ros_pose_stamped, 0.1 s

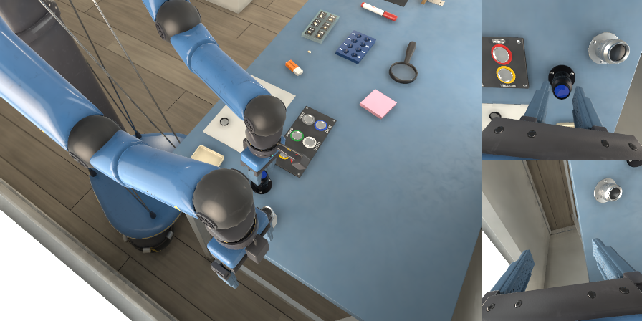R 685 -299 168, 16 -2 -99, 21 98 1, 94. L 618 -82 68, 0 0 -100, -29 -96 0, 38. Camera 749 -426 767, -24 44 -87, 90 44 -3
right_pose: {position: {x: 0.6850, y: -0.2986, z: 0.1675}, orientation: {x: 0.104, y: 0.991, z: -0.003, w: 0.081}}
right_gripper: {position: 0.0940}
left_pose: {position: {x: 0.6180, y: -0.0822, z: 0.0682}, orientation: {x: -0.989, y: 0.146, z: -0.001, w: 0.001}}
left_gripper: {position: 0.0381}

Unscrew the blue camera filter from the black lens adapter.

right_pose: {position: {x: 0.6849, y: -0.2985, z: 0.1675}, orientation: {x: 0.104, y: 0.991, z: -0.003, w: 0.081}}
left_pose: {position: {x: 0.6183, y: -0.0822, z: 0.0677}, orientation: {x: -0.989, y: 0.146, z: -0.001, w: 0.001}}
left_gripper: {position: 0.0351}
